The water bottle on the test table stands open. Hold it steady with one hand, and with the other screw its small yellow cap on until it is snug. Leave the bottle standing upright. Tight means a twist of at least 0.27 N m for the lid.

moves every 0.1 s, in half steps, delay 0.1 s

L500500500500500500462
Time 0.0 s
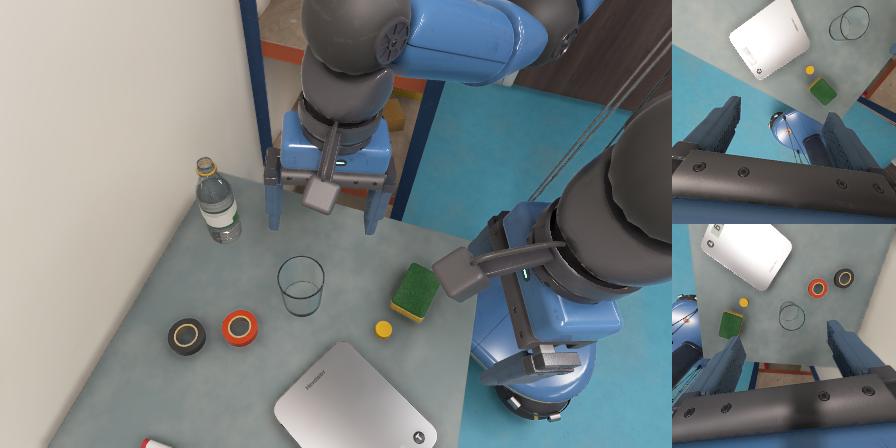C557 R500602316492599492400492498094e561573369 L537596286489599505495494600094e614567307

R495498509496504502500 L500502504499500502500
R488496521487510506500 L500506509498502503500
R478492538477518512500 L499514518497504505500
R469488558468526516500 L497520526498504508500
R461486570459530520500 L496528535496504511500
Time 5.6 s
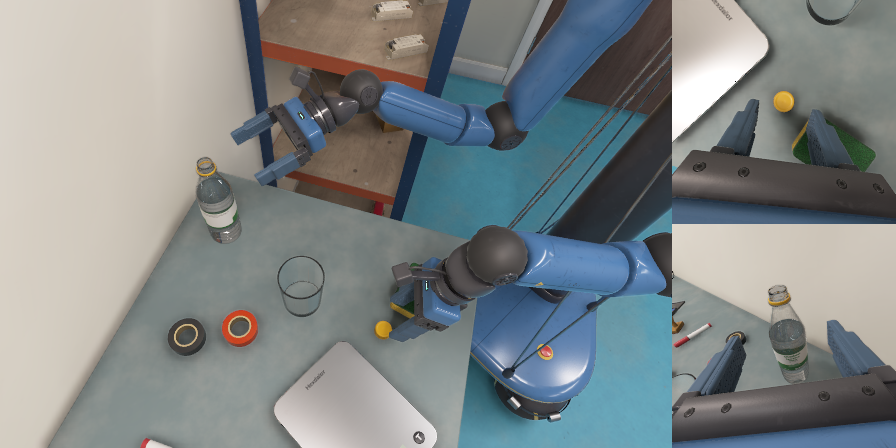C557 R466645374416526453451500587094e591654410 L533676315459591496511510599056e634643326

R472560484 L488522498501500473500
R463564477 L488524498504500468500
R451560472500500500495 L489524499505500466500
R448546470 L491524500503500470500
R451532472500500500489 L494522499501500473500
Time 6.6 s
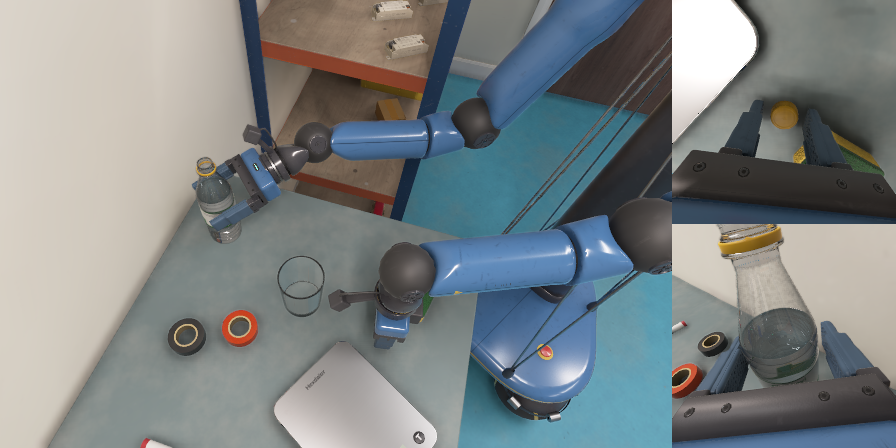C557 R446665363416526453451500587081e575649406 L529689315500600500513500599047e607617323

R498498499
L500500500
R500498500500500500477 L500498500500500500480
R500500500
L500500500
hold
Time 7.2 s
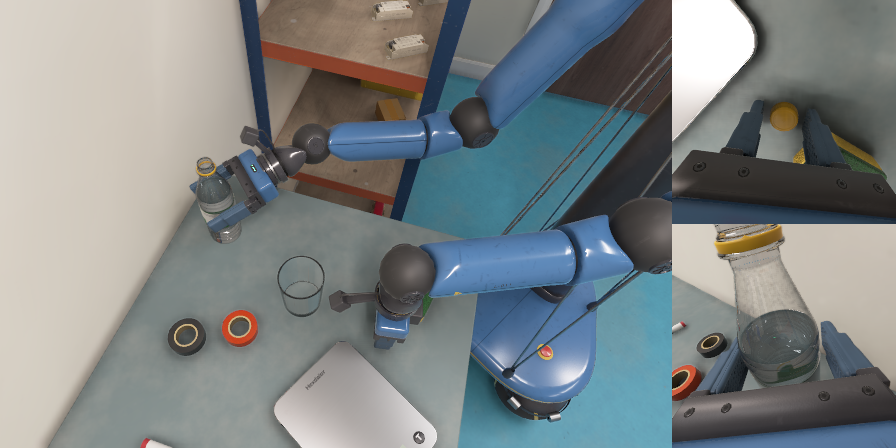C557 R445665362416526453451500587081e573648405 L529690315500600500513500599038e607617323

hold
hold
L500500500500500500495
hold
R502500501500500500495
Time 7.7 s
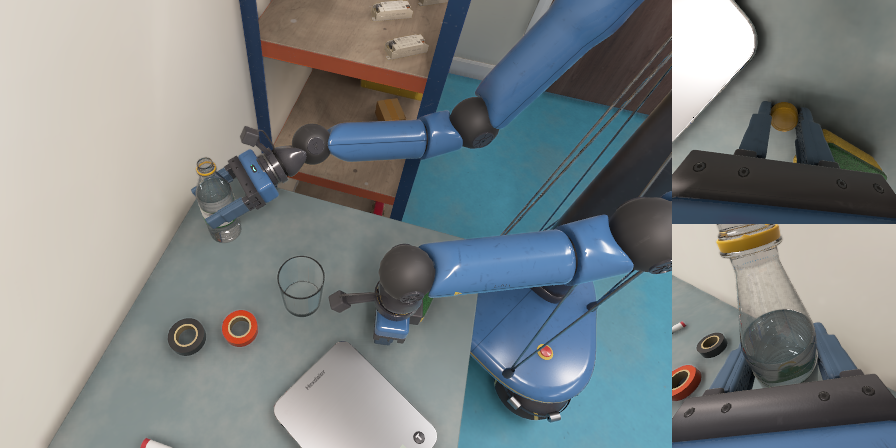C557 R445665362416526453451500587063e573648405 L529690315500600500513500599030e607616323

hold
hold
hold
hold
hold
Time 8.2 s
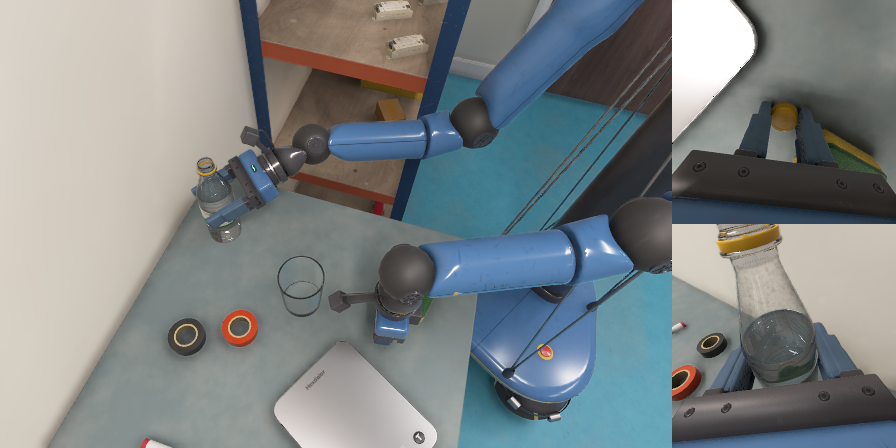C557 R445665362416525453451500587063e574648405 L529690315500600500513500599030e607616323

R503486499500498500500 L501482503
R510474499500494500500 L502462505
R526460494500490500500 L501440514500504504500
R550458489500486500500 L502422524500508512500
R571470488499484502500 L503412539499508518500
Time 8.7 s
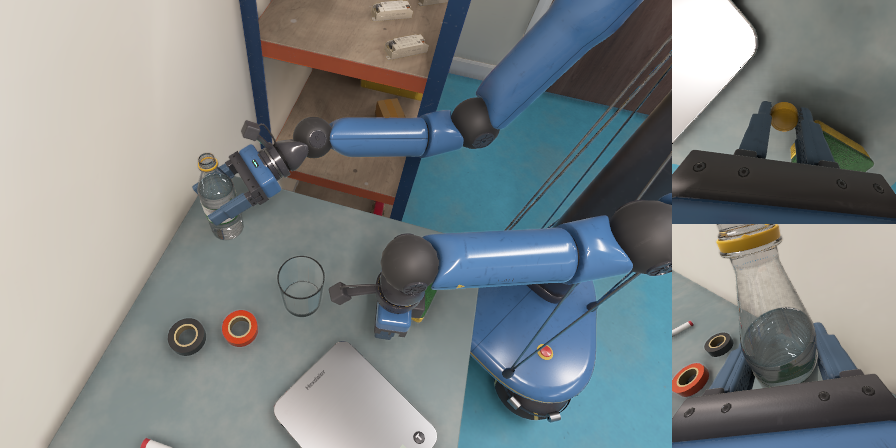C557 R448661362418526449448500585063e575649406 L528682316498600500514500599030e609620324

R584486486499482502500 L503412548499508522500
R589496484500482500500 L503414555498510520500
R589496481500482500500 L503414559500510516500
R589498481499482502500 L501416558500510509500
R590498482499480502500 L500418557501510503500
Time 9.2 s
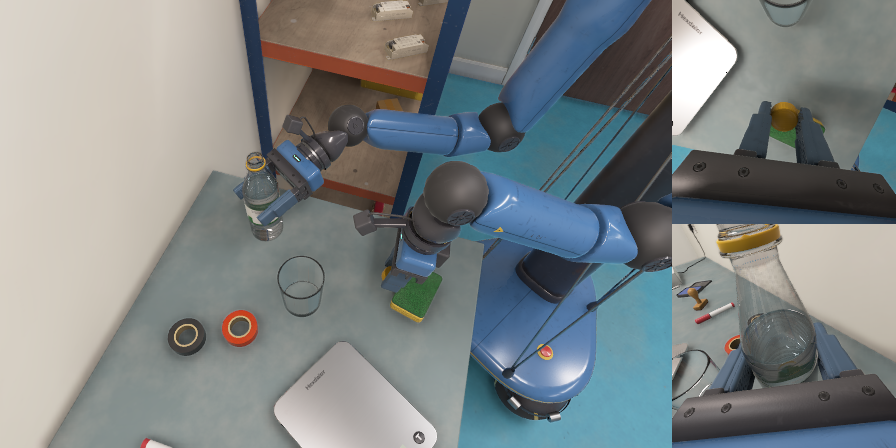C557 R470658358427527437435500576063e591654409 L529658329480598500522505597030e616628331

R590498482499480502500 L486420557501508498500
R589496484500482500500 L469424554499508493500
R589496484500482500500 L458428554500508488500
R589498484499480502500 L457430556500508484500
R582498485499482502500 L468434553499508481500
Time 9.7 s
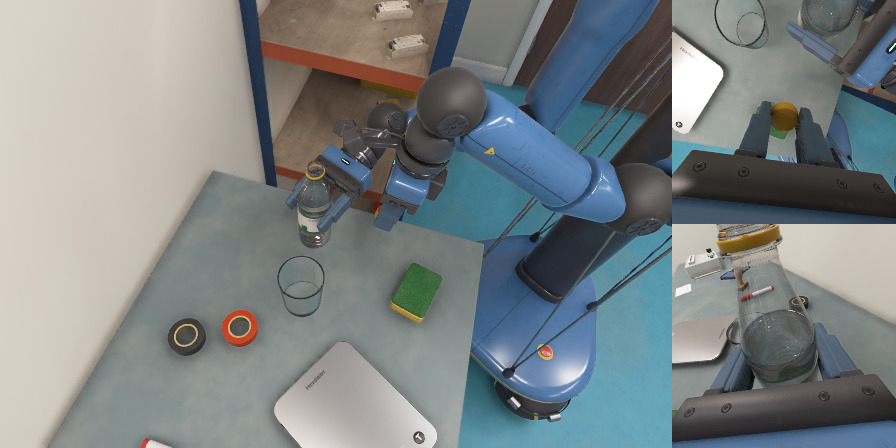C557 R495658354439527426423500564063e608657412 L523637345484599501531504595030e604613338

R572498486500484500500 L481440549497508480500
R556496490500488500500 L496460532499508486500
R538496494500492500500 L503480515499506493500
R521498496 L504494505499504497500
hold
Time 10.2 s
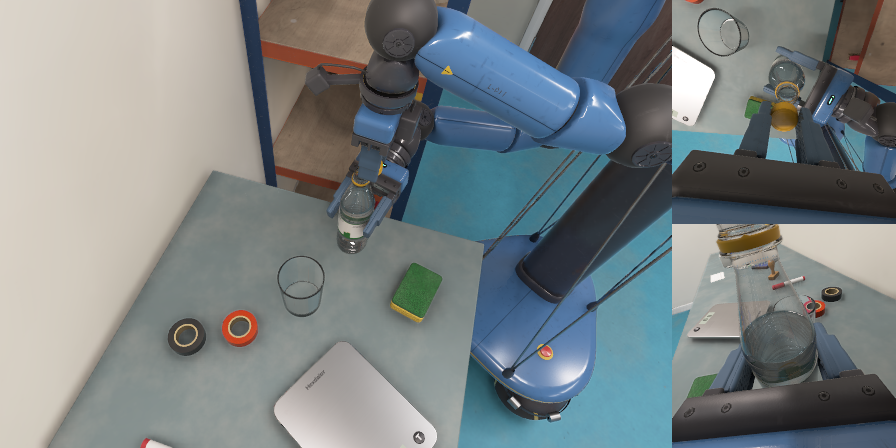C557 R512658351448526419416500553063e619656414 L518624355499600501537500593030e595588344

hold
hold
L496510502504500505500
L494518503507500511500
L495520502507500511500
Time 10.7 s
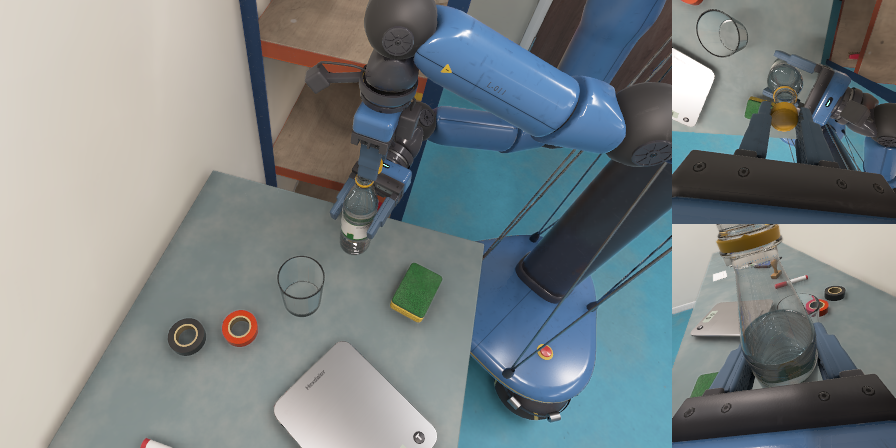C557 R512658350449526418415500553063e620656414 L518625356498600502538499592030e595589344

L496516500504500509500
L497512501
L498508503502500501500
L497506505
L495502504
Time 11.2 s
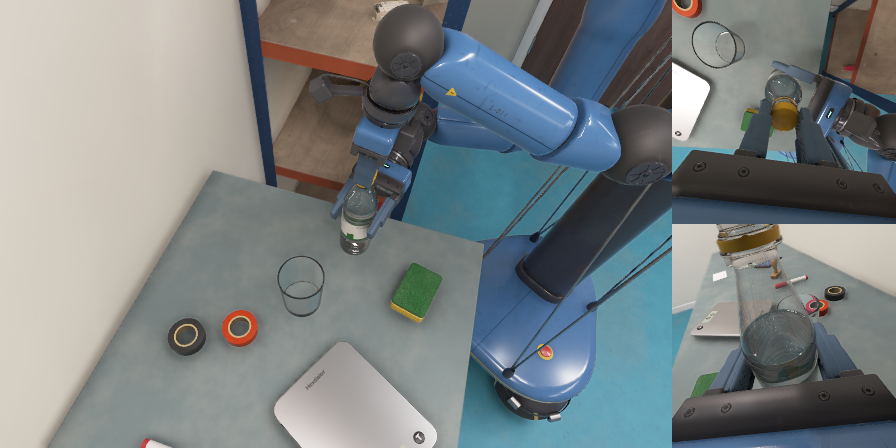C557 R512658350449526418415500553063e620656414 L517629356492600505539498592030e597596343

L497502501496500495500
L500502500493500489500
R502498501499500502500 L503500499493500489500
L505500498495500493500
hold
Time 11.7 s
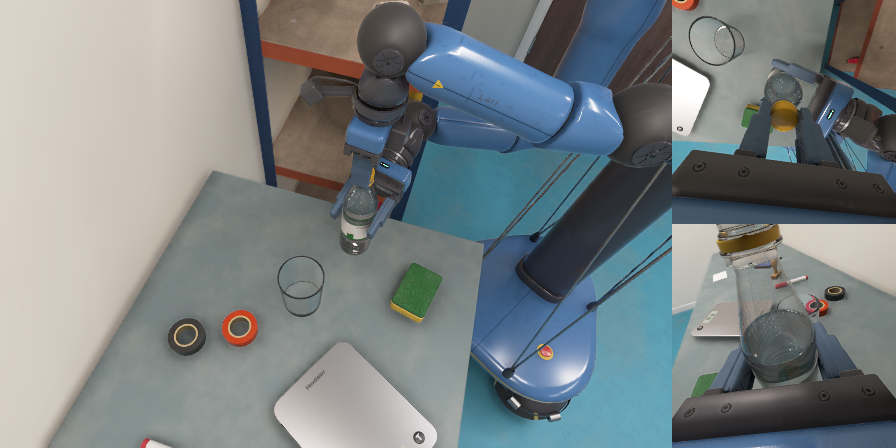C557 R512658350449526418415500553063e620656414 L516630356499600501538499592030e594587344

L503500499498500499500
R501496498
hold
L502498501500500500490
L500502500500502500500
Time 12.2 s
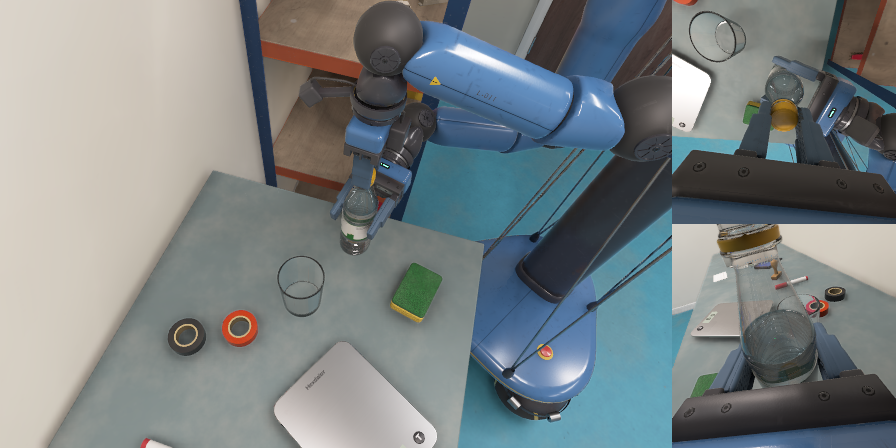C557 R512658350449526418415500553063e620656414 L516631356500600500538500592030e594586345

L500504500500512500500
R502498501 L500502500500540500500
L501502498500570500500
L502502501499592502500
L502500501499602502500
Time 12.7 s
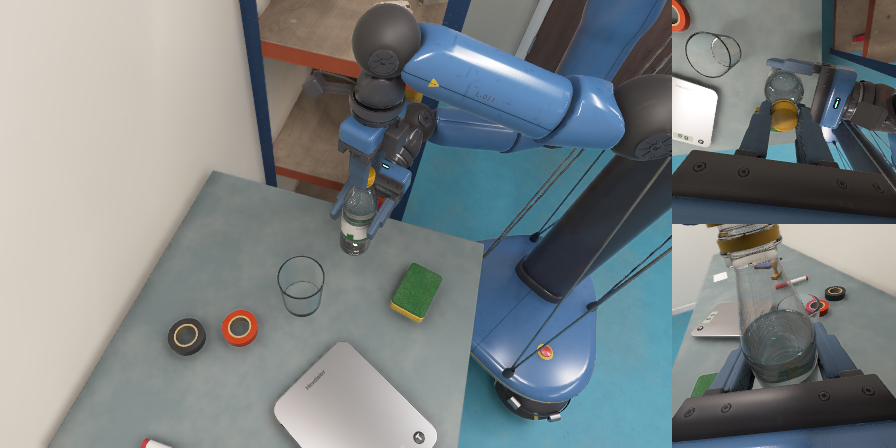C557 R512658350449526418415500553063e620656414 L516631356500600501564499577030e594586344

L502502501497606501500
L500502500500608500500
L501502498500608500500
L501500498499608502500
L503502499499608502500
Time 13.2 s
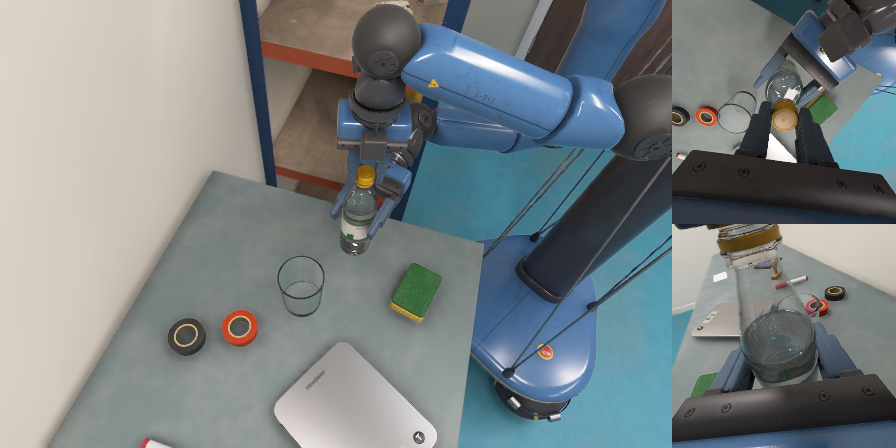C557 R512658350449526418415500553063e620656414 L516631356500600501599500488030e594586344

L502502501497608501500
L500502500497608501500
L500502500500608500500
L501502498500610500500
L501502498499608502500
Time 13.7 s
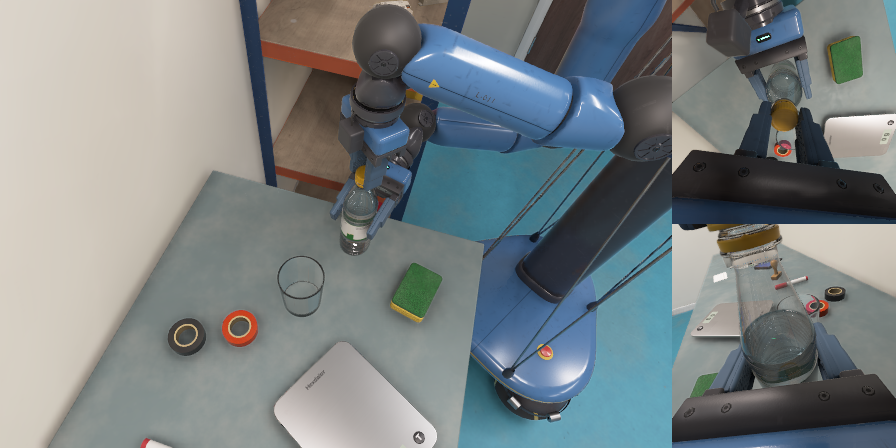C557 R512658350449526418415500553063e620656414 L516632356500600501531501405030e594586344

L503502499497608501500
L502502501497608501500
L502502501499608502500
L501502498500608500500
L501502498498608499500
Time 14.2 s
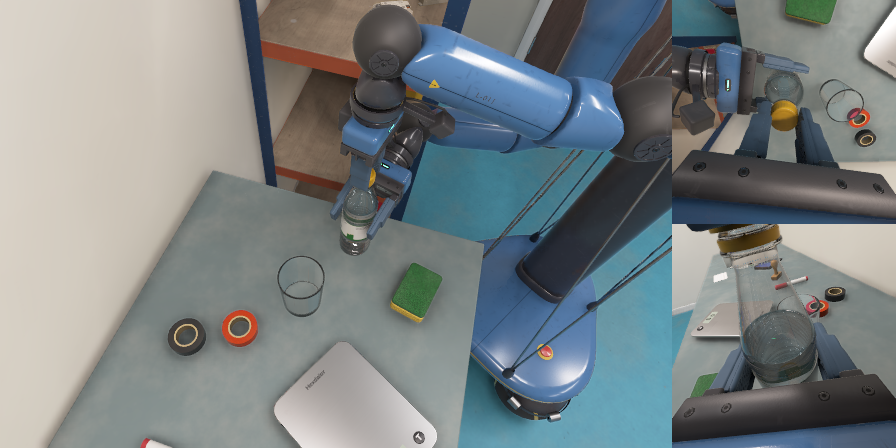C557 R512658350449525418415500553063e620656414 L516632356500600501442500418030e594587345

L501502498499608502500
L500502500499608502500
L500502500497604501500
L502500501497586501500
L503500499499562502500
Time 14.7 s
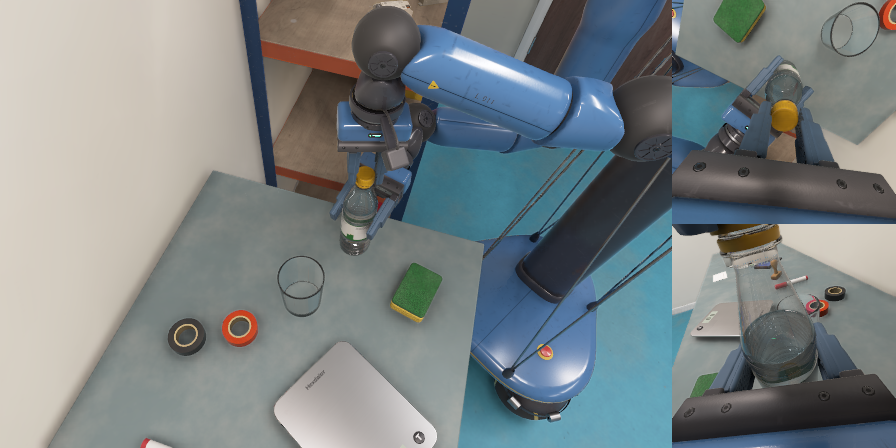C557 R512658350449526418415500553063e620656414 L516632356500600500400500506030e594586345

L501502498500540500500
L501502498500526500500
L501500498497516501500
L502500501497512501500
L502500501498512499500
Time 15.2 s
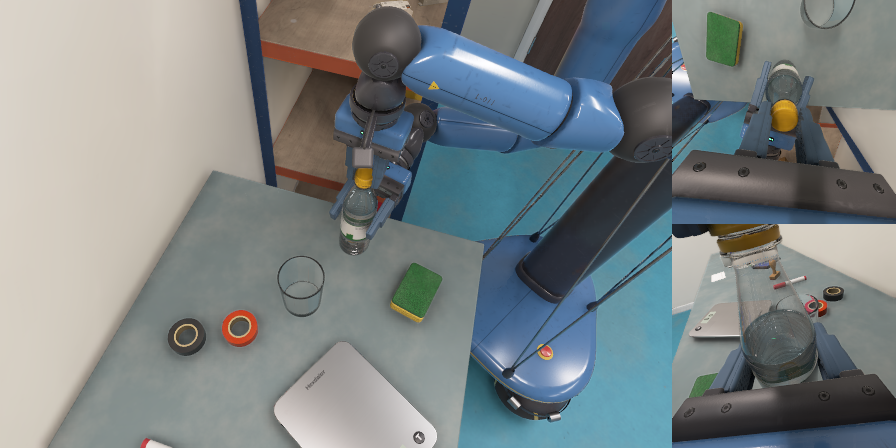C557 R512658350447526419416500554063e620656415 L516632356500600501409500541030e594587344

L503502499498512499500
hold
hold
L501500498
hold
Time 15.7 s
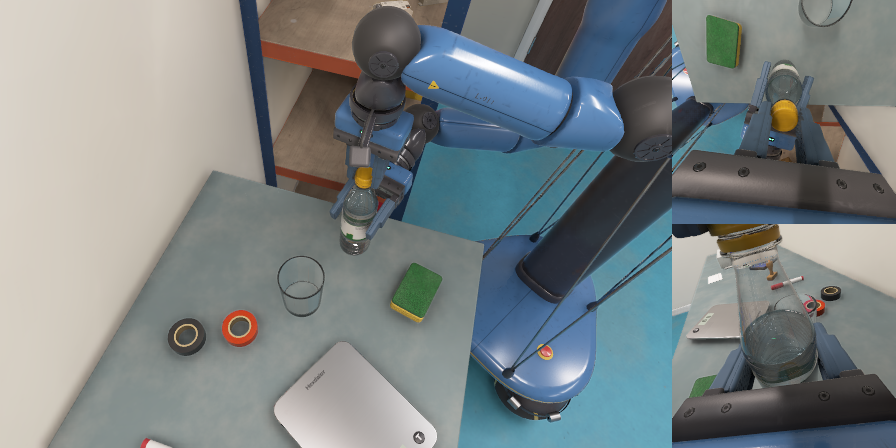C557 R512658350446526420417500556063e621656415 L516632356500600501410500544030e594586345

hold
L502498501500500500500
hold
hold
hold
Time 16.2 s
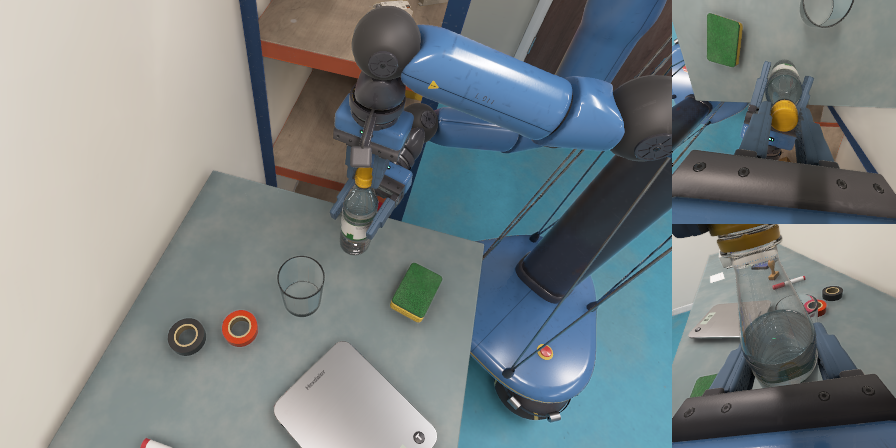C557 R512658350447526419416500555063e620656415 L516632356500600501409500542030e594586344

L500500500500504500518
hold
hold
hold
hold
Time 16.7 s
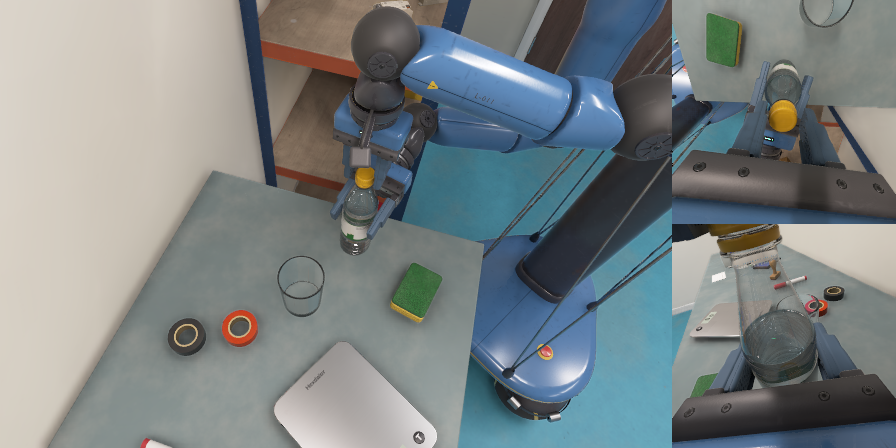C557 R512658350448526418415500553063e620656414 L516632356500600501410500543045e594586344

hold
L503498499500502500512
L503488499499506502500
L503478499499508502500
L501464498499504506500
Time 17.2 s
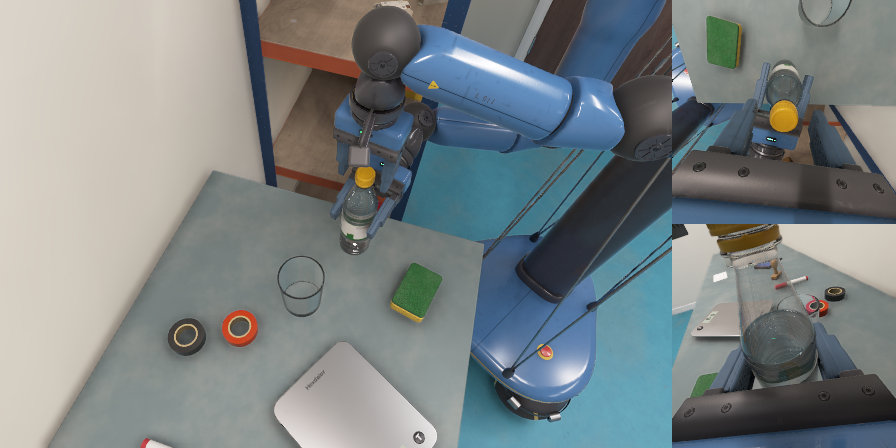C557 R512658350449526418415500553063e620656414 L516631356500600501411500545060e594586344

L499454493502500513500
R486496504500502500500 L502458480504500521500
R467496506500506500500 L503468463505500528500
R440498509500514500500 L504478452504500530500
R414498513500518500500 L506484448504500530500
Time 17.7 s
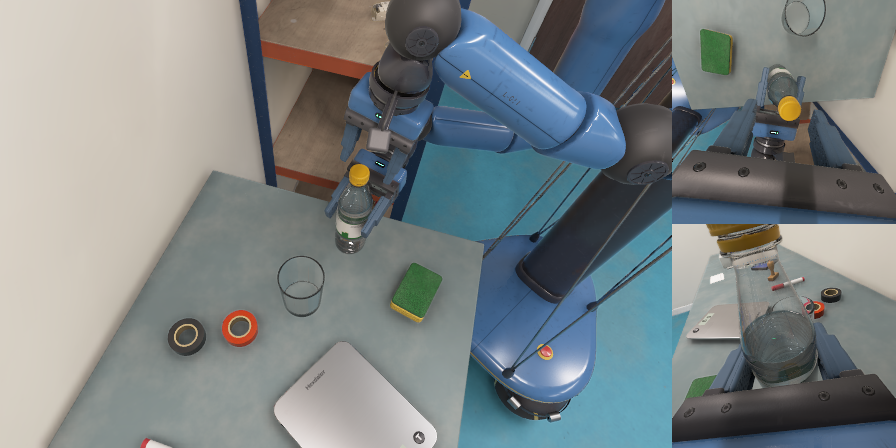C557 R509658351447526419416500555063e617656414 L516621352484599503413485547060e597597342

R398498518500520500500 L506486453504500530500
R391498521500522500500 L505486459503500527500
R391496521502524501500 L505488466503500520500
R393496522502524501500 L506490478504500514500
R393496522500524500500 L504494489
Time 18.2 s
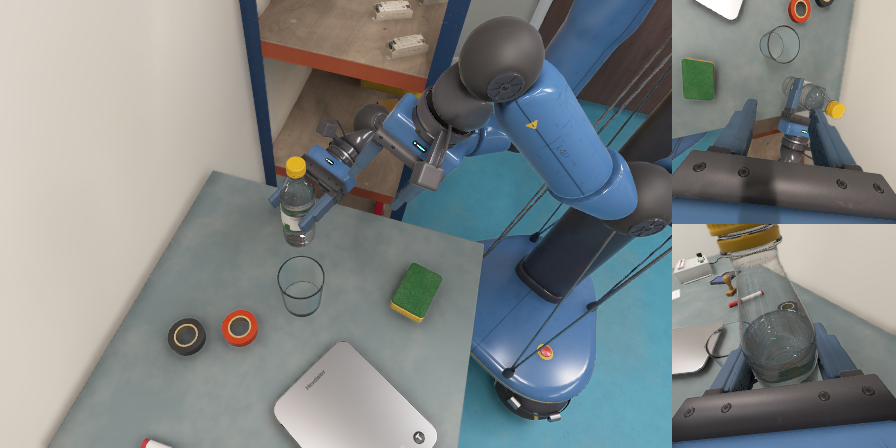C557 R481658355433526431428500569063e599656410 L518617340460591506420462546060e604613334

R391496521500524500500 L502498497499500502500
R399498521500522500500
R409502519501520498500
R429514515501518498500
R451526509500514500500
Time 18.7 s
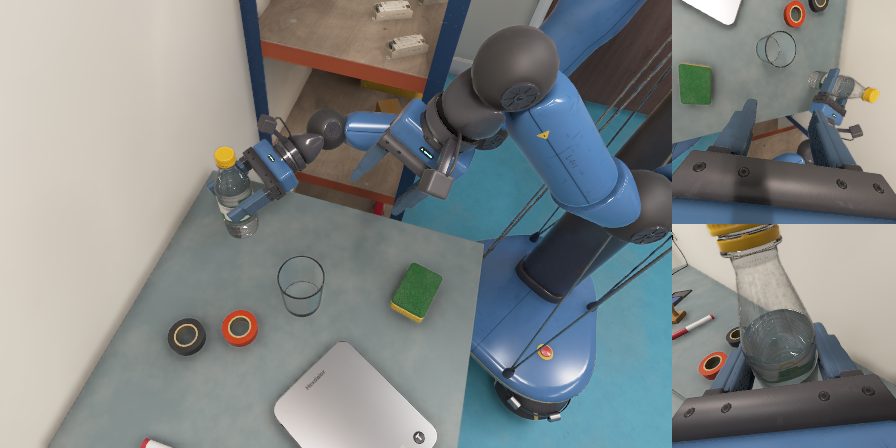C557 R453658361420526446444500583063e578650407 L518616338457590506421459546060e605614333

R474530506500510500500
R491524504500508500500
R501514503
hold
hold
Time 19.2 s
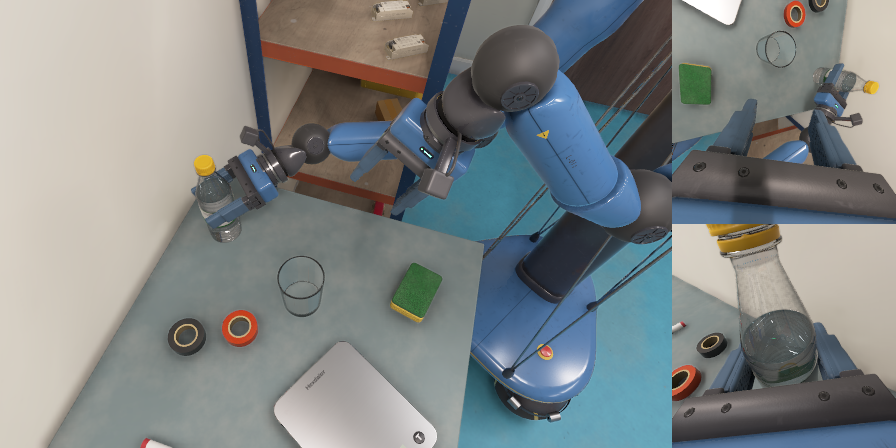C557 R445665362416526453451500587063e574648405 L518616338457590506421459546060e605614333

hold
R500502500501500498521
hold
hold
hold
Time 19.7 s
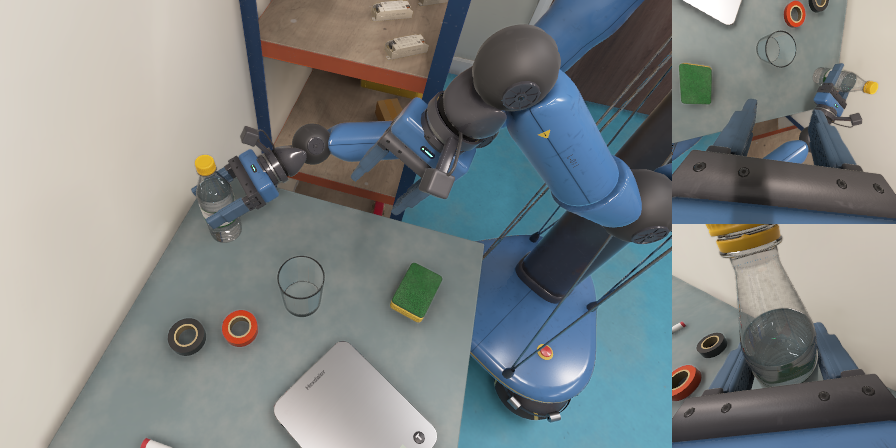C557 R445665362416526453451500587071e573648405 L518616338457590506421459546060e605614333

R502500501500500500510
R512494507
R526490515
R550480526
R569468537
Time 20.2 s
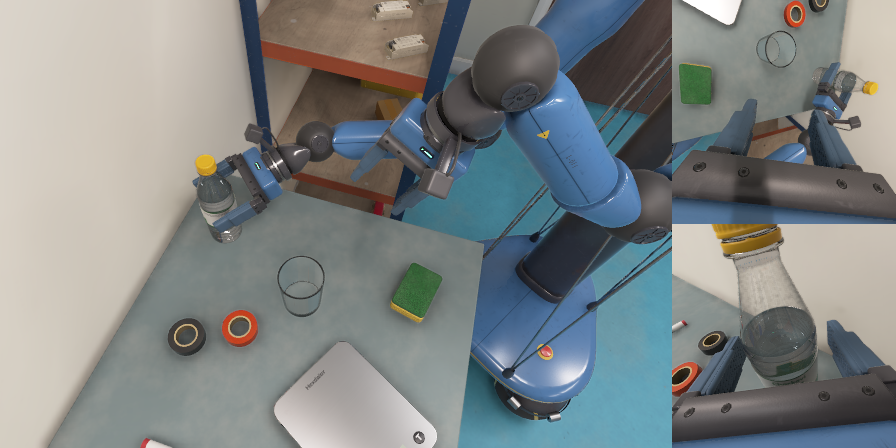C557 R448664364416526453451500587094e576649406 L518616338457590506421459546060e605614333

R573454541
R568442538
R551448527
R531462518 L500500500
R514478508
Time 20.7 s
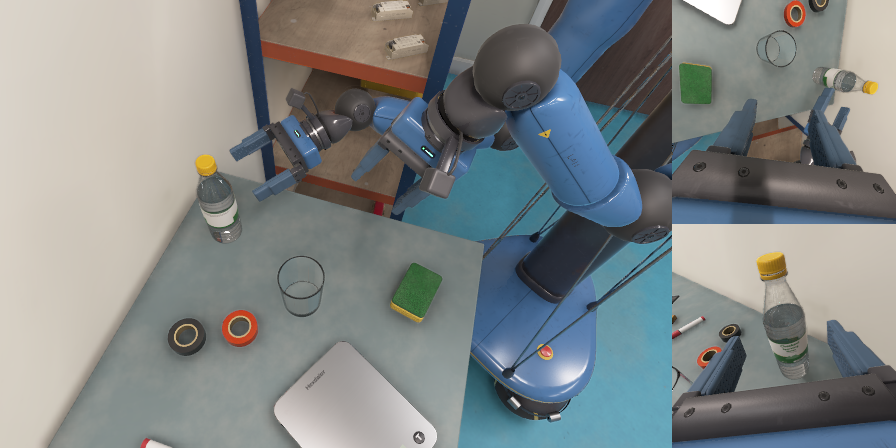C557 R466652374416526453451500587094e593655410 L518616338457590506421459546060e605614333

R505492503
hold
R500500500
hold
hold
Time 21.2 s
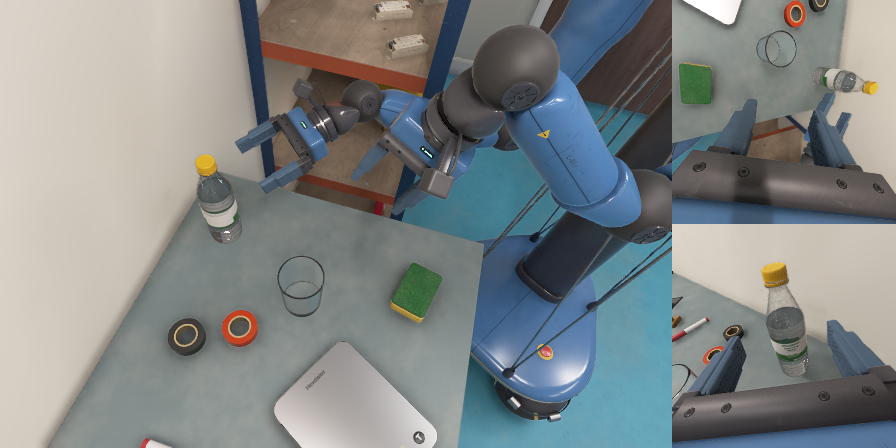C557 R468650375416526453451500587094e594655411 L518616338457590506421459546060e605614333

hold
hold
hold
hold
hold
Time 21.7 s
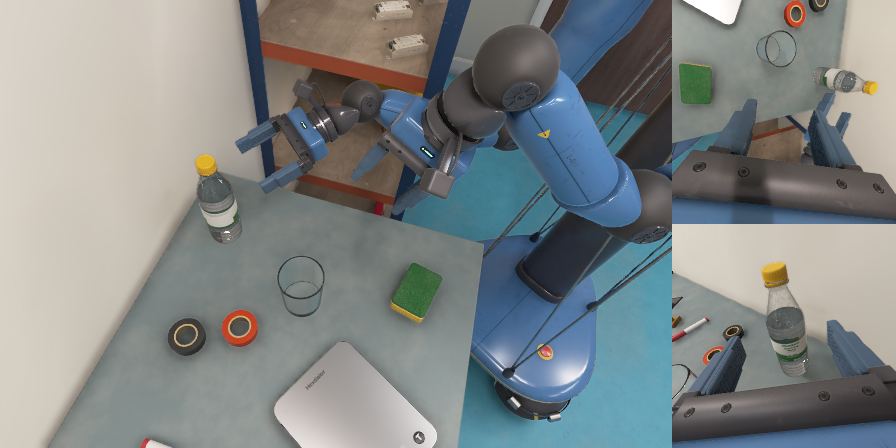C557 R468650375416526453451500587094e594655411 L518616338457590506421459546060e605614333

done
